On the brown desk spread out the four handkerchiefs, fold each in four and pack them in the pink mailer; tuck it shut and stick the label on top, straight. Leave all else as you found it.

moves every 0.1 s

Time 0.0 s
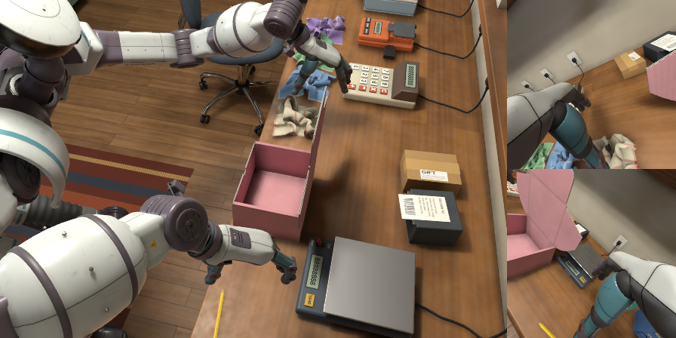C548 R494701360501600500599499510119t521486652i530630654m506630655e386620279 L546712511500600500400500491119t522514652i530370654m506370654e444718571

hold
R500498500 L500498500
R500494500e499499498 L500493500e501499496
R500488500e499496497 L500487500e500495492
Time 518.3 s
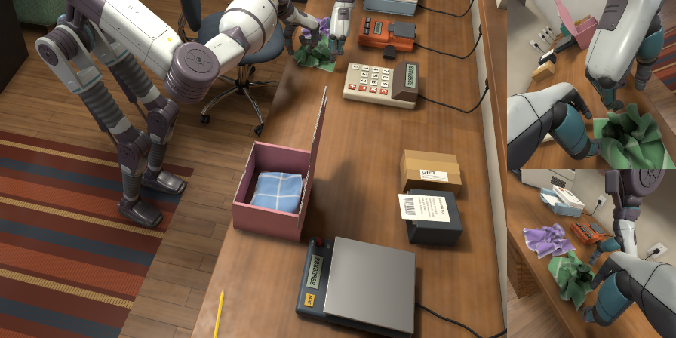C548 R540728588500600500599500515025t521526654i522590655m508554593e460674481 L567735589497599513504487599030t521477653i521407655m509446593e506658696

R503506504500513500500 L500504501504503500500
R503507503500512500500 L500503500504503500500
R501510502499511500500 L499504499504502500500
R501513502499508499500 L500506499504502500500
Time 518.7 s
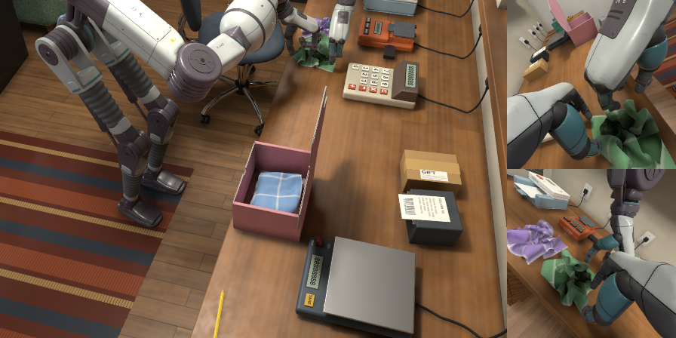C548 R541732590500600500600501496025t521526654i522590655m508554593e461679487 L567736589498598519508481598030t521477653i521407655m509446593e508658693

R501514502499506499500 L500508500504502499500
R500516501500504500500e498506507 L500509499503502500500
R500515501500503500500e499504505 L500508499502502500500
R500511500 L500505500
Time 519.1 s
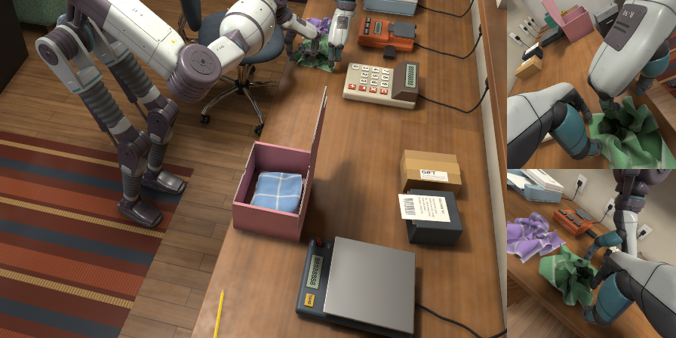C548 R542738590500600500599500489025t521526654i522590655m508554593e460681490 L567740589499597523511477597030t521477653i521407655m509446593e509659691

R500507500500501500500 L499504500501501500500
R500503499 L500501500
R500501500
hold
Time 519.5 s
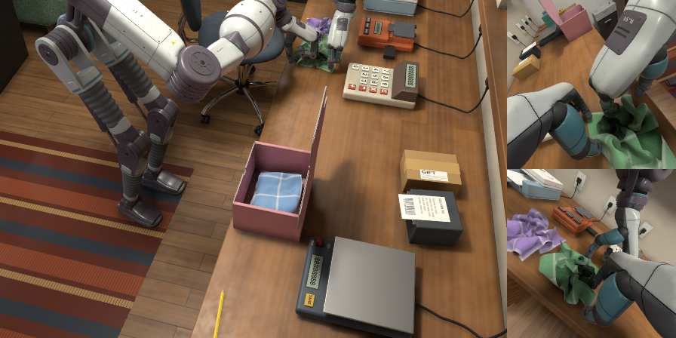C548 R541740590500600500599500488025t521526654i522590655m508554593e459683490 L567741590499597524512476596030t521477653i521407655m509446593e509660690

hold
L500501500
L500502500
L500502500
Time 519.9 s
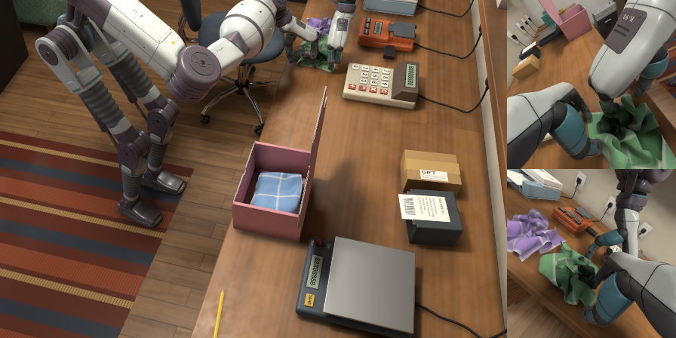C548 R541740590500600500599500489025t521526654i522590655m508554593e460683490 L567741590499597524512476596030t521477653i521407655m509446593e509660690

L500502500
L500502500
L500503500
hold
L500500500
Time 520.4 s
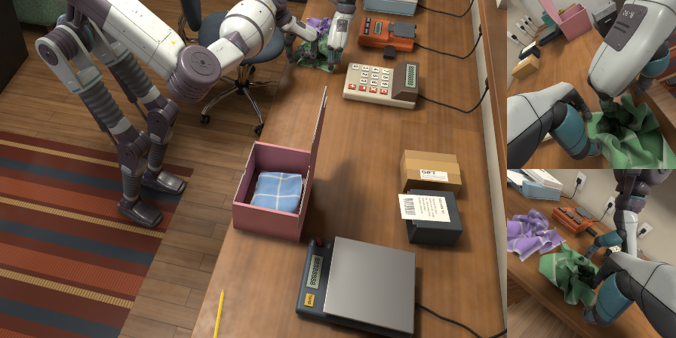C548 R541740590500600500599500489025t521526654i522590655m508554593e460683490 L567742590499597524512476596030t521477653i522407655m509446593e509660690

hold
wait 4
Rt500503500i500499500 L500500499502500499500
Rt500506499i500496500 L500499498505500499500
Rt500506499 L499499496507500499500
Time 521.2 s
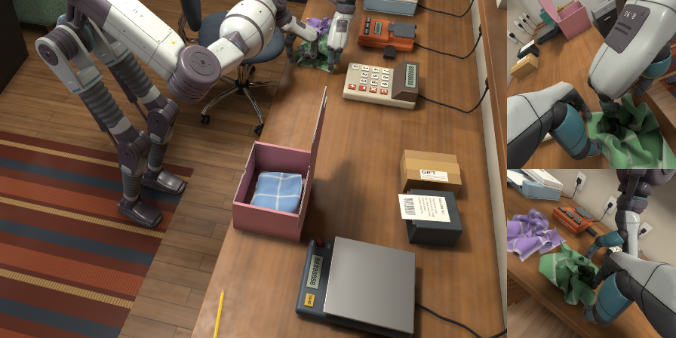C548 R541740590500600500599500489022t521529653i522588655m508554593e460683490 L567741589500596527512473596030t521477653i522407655m509446593e510660689

Rt500505500i500496500 L499499495509499499500
Ri500496500 L499500494509499499500
Rt500503500i500496500 L499500493508500499500i500499500
R500501500t500504500i500496500 L499501492505500499500
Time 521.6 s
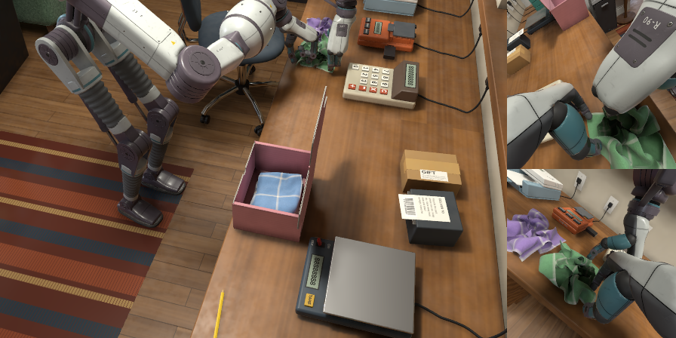C548 R541740590500600500599500489014t521534653i523583655m508554593e460683490 L566741587501592538510462592029t521477653i522409654m509446593e513660683

Rt500504500i501496500 L499501492502499500500
Rt500504500i501496500 L500501491500498500500i499496500
Rt500504500i501496500 L500501489499498500500
Rt500504500i500496500 L499501489498498500500
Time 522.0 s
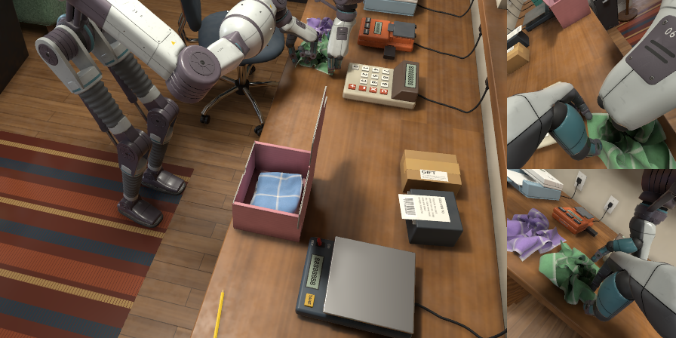C548 R541740590500600500599500489007t522539653i524579655m508554593e459683490 L566741584500592539508461592029t521477653i522409654m509446593e514661680

Rt500504500i500496500 L499501491497498500500i499495501
Rt500504500i500496500 L499501493494497500500i499495501
Rt499504500i500496500 L499502495492497500500i499495501
Rt500504500i501496500 L498504496491497500500
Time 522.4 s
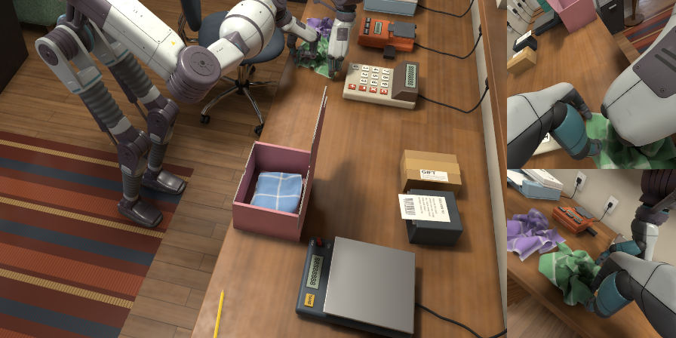C548 R541740590500600500599500489000t521544653i524574655m508554593e459683490 L565741580499595532505468595030t521477653i522407655m509446593e513662682

Rt500504500i501495500 L499504495491497500500
Rt500504500i500495500 L499504496493497500500
Rt500504500i500495500 L499504498495498500500
Rt500504500i501495500 L500503499497499500500
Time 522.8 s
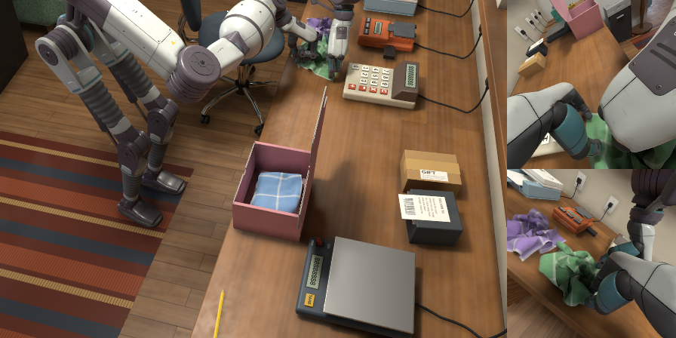C548 R541740590500600500599500489000t521548654i524569655m508554593e459683490 L565742578498597522501478597030t521477653i522407655m509446593e510664685

Rt500505499i501494499
Rt500507499i501493498 Li499495500
Rt500506498m500500499
Rt501513496i502488496m500500497
Rt502518493i503481493m500499496 L500503501498499501500
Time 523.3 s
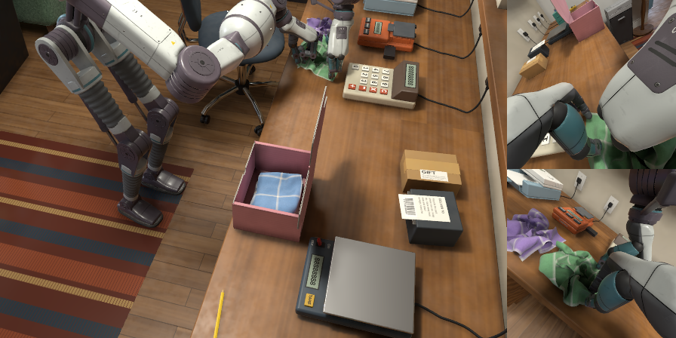C548 R541740590500600500599500489000t521548654i524568656m508554592e459683490 L565742578498598521501479598030t521477653i521406655m509446593e510664685

Rt502520493i504480493m501500496 L500504502496499501500
Rm501500496 L500504504494499500500
Ri503480493m500500496 L500504504492499500500i500497500
Rm500500496 L500505505491498500500
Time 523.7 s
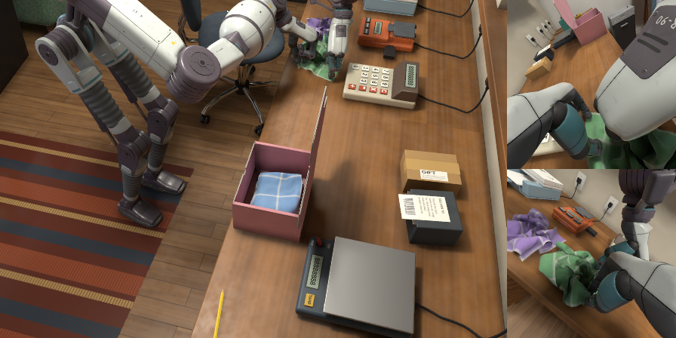C548 R541740590500600500599500489000t522549654i527568656m509554587e459683490 L565743578497599513500487599031t521477653i521405655m509446593e508665689

Rm500500496 L500505505491498500500i500498500
Rm500500496 L500504504492499500500t500497500i500503500
Rm500500496 L500503503494499500500t501492499i501509499m500500497
Lt501487498i502515498m500501496
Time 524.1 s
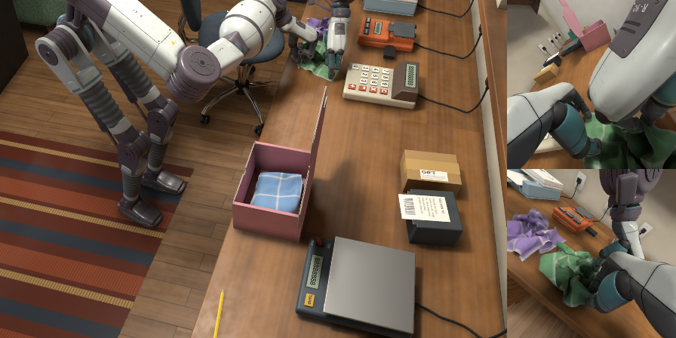C548 R541740590500600500599500489000t521549654i525568656m509554581e459683490 L564744579496600501498499600027t521474653i522407654m509446592e504666693

Rm500501498 Lt501488498i502513498m500500496
Lt500494500i501506500m500500496
Rm500501499 Lt500500501i500500501m500500496
Lm500500496
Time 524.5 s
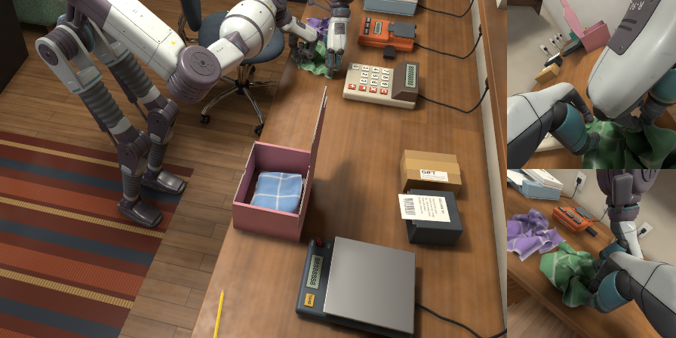C548 R541740590500600500599500489000t521549654i525568656m509555579e459683490 L564744579496600501497499600011t522464652i523419653m509446586e504666693

Lt499501501m500500496
L500502500t499501501m500499498
L500503500i500499501m500499501
L500505500m500500503
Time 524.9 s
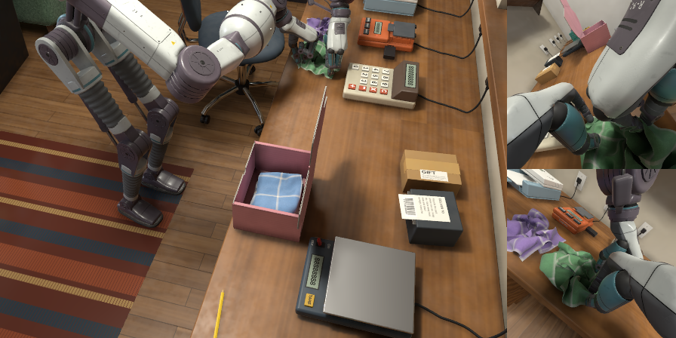C548 R541740590500600500599500489000t521549654i525568656m509555579e459683490 L565744579496600500497500600013t521466653i523418654m509445583e504666693

Lm500500504
Lm500500504
Lm500500503
L500504501m500500503
